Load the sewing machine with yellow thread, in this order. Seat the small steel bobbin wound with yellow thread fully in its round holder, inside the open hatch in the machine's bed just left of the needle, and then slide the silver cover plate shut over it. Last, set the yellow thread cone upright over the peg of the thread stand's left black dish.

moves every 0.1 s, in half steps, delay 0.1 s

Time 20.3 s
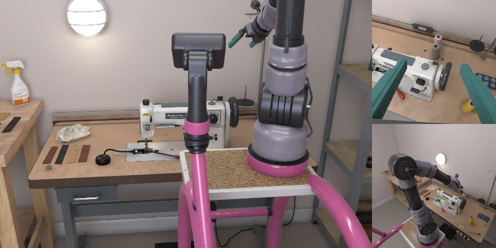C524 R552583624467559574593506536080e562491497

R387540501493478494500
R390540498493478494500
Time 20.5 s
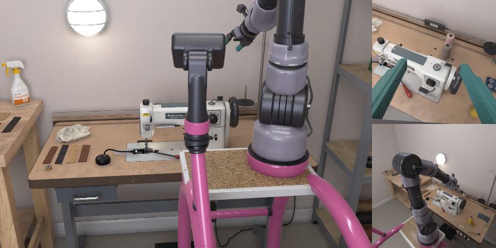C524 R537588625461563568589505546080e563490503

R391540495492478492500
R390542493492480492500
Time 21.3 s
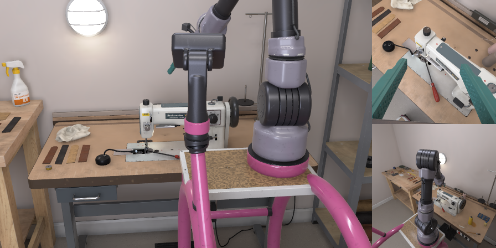C524 R490608622454574548573501568080e563492534

R421534484498488494500
R419536483497488493500
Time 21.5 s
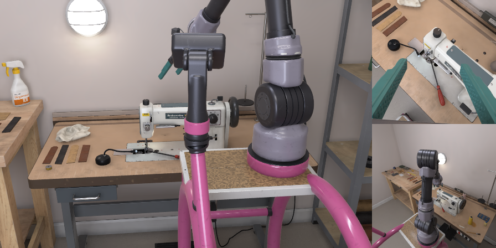C524 R482612620453576546570500571080e557494538

R412540484497488493500
R402546479497488493500
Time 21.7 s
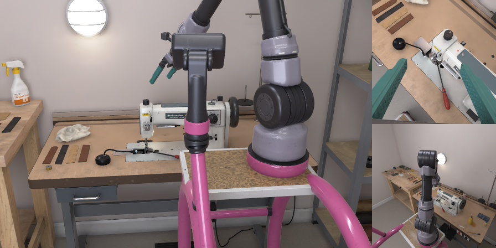C524 R475615619454577543568499574080e551496542

R399548478499490492500
R399548478499490494500
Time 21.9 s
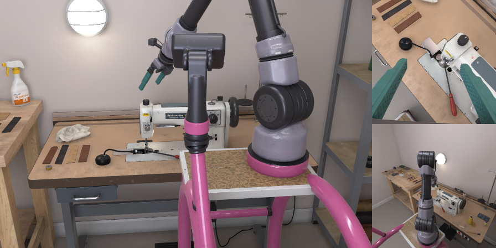C524 R465620617454579540564499577080e542499546

R399550478499490494500
R402552481498492494500
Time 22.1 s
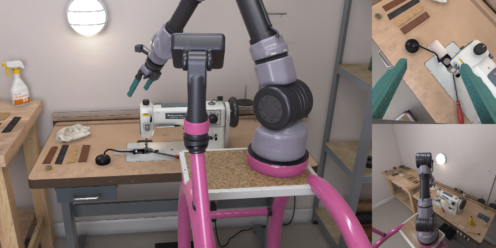C524 R451628614455581538560497580080e532503548

R402552479498494494500
R402552479498494496500e416552508
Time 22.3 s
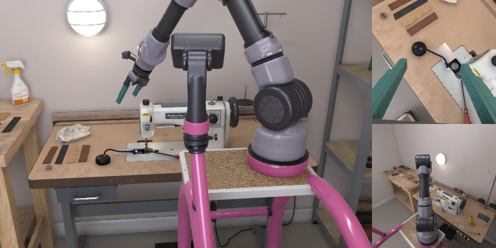C524 R440634613456582535558496581080e524508551

R401552478499494498500e417556504
R400554480501494497500e423560507
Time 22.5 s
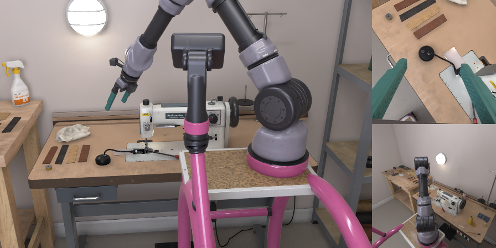C524 R429640610456583534556496583080e515514553

R402554481499496498500e425566508
R403552483e429568507
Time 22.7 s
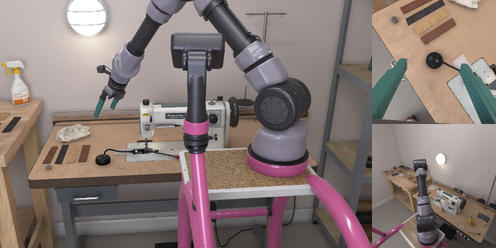C524 R418646608457584533554495584080e506520554

R403554483500498500500e431574506
R403556483
